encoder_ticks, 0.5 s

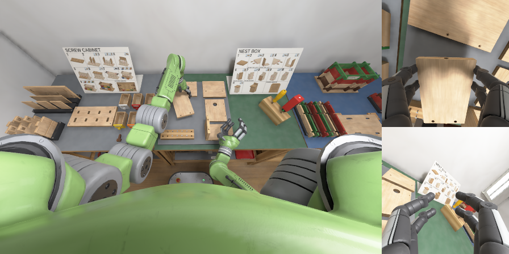R joints -44 -68 49 94 58 84 -51, 386 -230 206, 90 -43 3, -33 -65 69, 40, tips 18 -28 146, 18 28 146, -18 28 147, -18 -28 147. L joints -13 27 41 28 140 118 -100, 621 71 112, 1 0 -100, 29 -96 0, 103, tips 19 60 147, 18 -59 147, -18 -59 147, -18 60 147. Torso joints 802. Base. Head 0 65. Camera 94 -1 786, 42 0 -91, 0 -100 0
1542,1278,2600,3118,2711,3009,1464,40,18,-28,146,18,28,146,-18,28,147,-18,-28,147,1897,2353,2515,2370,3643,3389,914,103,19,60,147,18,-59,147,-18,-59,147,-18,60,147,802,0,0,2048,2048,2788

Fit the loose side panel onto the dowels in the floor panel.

1384,1279,2667,3071,2691,3159,1082,40,18,-28,146,18,28,146,-18,28,146,-18,-28,146,1804,2367,2568,2388,3560,3527,1139,88,19,12,141,18,10,129,-18,10,129,-18,-9,130,802,0,0,2048,2048,2788
